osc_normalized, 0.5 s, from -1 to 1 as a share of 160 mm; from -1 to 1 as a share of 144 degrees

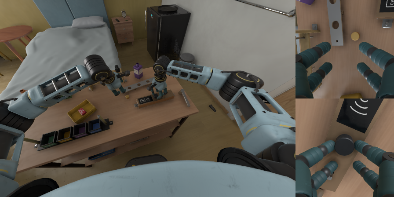R 506 -130 56, 0 0 -100, 83 55 0, 26, tips 19 -21 131, 19 21 131, -19 21 131, -19 -20 131. L 517 93 150, 42 -13 -90, -90 -21 -38, 41, tips 19 28 131, 19 -28 131, -19 -28 131, -19 28 131. Base. Camera 126 -10 568, 57 -8 -82, -14 -99 0

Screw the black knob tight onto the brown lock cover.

[-0.066, -0.015, -0.002, 0.000, 0.001, -0.242, 0.87, 0.000, 0.075, -0.032, 0.000, -0.134, -0.057, 0.000, -0.128, -0.054, 0.000, 0.122, -0.053, 0.000, 0.000, 0.000, 0.000, 0.000, 0.000, 0.26, 0.000, 0.000, 0.000, 0.000, 0.000, 0.000, 0.000, 0.000, 0.000, 0.000, 0.000, 0.000, 0.000, 0.000, 0.000]
